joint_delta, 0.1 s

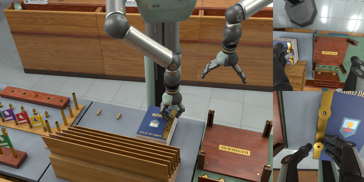R joints 89 4 -127 93 -53 -4 -83, 448 -12 116, 1 0 -100, -15 -99 0, 33, tips 0 -26 145, 23 24 147, 0 24 147, -23 24 147. L joints 108 49 -115 124 -73 5 51, 427 225 303, -2 -4 -100, 38 92 -4, 126, tips 0 93 134, 23 -90 136, 0 -91 136, -23 -91 135. Torso joints 891. Base. Camera 1560 -166 1165, -78 -1 -62, 4 100 -6

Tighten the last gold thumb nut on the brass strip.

R504495490499511507218498t500501500i500498500m500498500r500499500 L499500500500500499500500t500500500i500500500m500501501r500500500 B500500500
